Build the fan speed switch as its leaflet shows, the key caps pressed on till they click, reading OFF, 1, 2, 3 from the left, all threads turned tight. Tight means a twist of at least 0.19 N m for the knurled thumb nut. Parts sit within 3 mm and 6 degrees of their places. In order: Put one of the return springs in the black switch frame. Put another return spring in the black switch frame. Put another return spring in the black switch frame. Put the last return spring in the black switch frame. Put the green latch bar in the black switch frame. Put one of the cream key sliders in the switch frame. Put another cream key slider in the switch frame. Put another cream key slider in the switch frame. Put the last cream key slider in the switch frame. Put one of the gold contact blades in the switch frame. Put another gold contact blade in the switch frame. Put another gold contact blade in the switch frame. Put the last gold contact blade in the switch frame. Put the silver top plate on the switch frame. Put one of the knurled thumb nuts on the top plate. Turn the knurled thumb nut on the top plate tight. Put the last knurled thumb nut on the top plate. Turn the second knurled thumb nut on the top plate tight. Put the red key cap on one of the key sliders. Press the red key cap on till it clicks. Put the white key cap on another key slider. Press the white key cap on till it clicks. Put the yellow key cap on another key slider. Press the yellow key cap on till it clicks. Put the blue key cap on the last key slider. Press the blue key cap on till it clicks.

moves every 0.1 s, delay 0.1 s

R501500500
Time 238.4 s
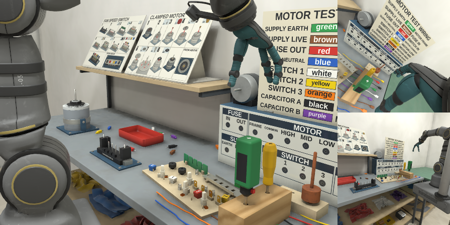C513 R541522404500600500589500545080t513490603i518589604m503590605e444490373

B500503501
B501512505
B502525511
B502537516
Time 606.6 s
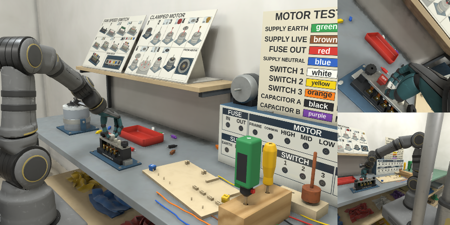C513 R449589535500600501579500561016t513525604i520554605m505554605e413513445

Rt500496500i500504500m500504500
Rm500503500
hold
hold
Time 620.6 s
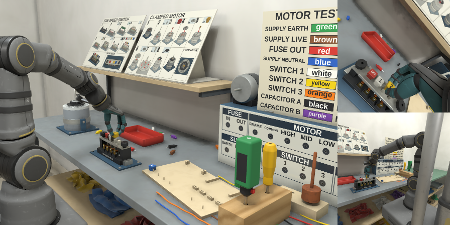C513 R453586529500600500578500563012t512528605i519553605m506553605e410512441

R500508500
R500509499
R501508499
R501506499
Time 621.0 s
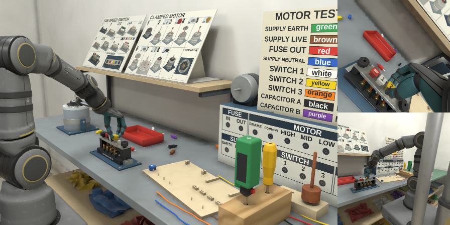C513 R453588529501600500577499564012t512528605i519553605m506553605e411512441

R501503500
hold
hold
Rt501511497i500495499m500495499
Rt500504499i500498499m500498499
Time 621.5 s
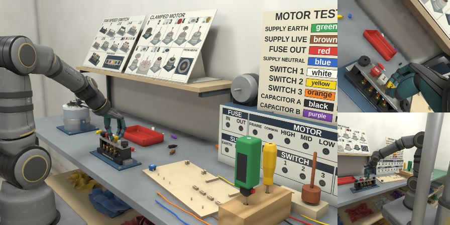C513 R453589529501600500577499564012t512528605i519552605m506553605e411512442

Rt500499500i500501500m500501500
Rt500499500m500501500
Rt500498500i500502500m500502500
Rt500498500i500503500m500502500
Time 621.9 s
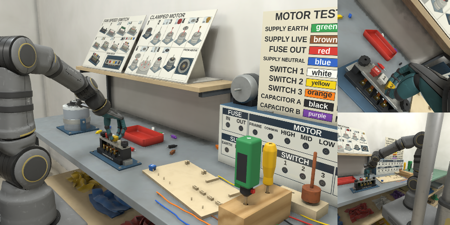C513 R453589529501600500577499564016t512526605i520554605m506554605e411512442

Rt500496500i500504500m500504500
Rt500496500i500502500m500503500
Rm500501500
hold
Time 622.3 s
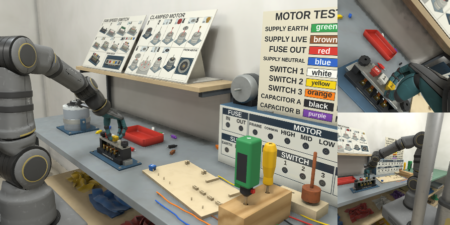C513 R453589529501600500577499564023t512522605i520557605m506558605e411512442

R501499500
R501495500
R502491500
R506487504500501500500
R510487507
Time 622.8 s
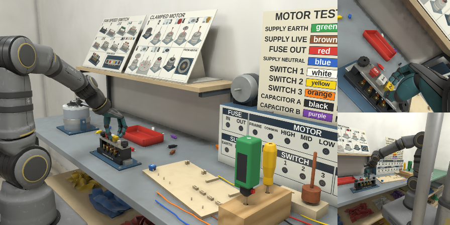C513 R453588529501600500577499564024t512521605i520557605m506557605e411512442

R512492508500502501500
R511499508
R507506505
R504510503
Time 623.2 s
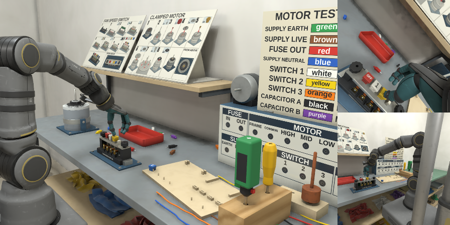C513 R457586532500600500578500563024t512521605i520557605m506557605e412512443

R502511501
R502513500t501500500
hold
R502511499t501501500
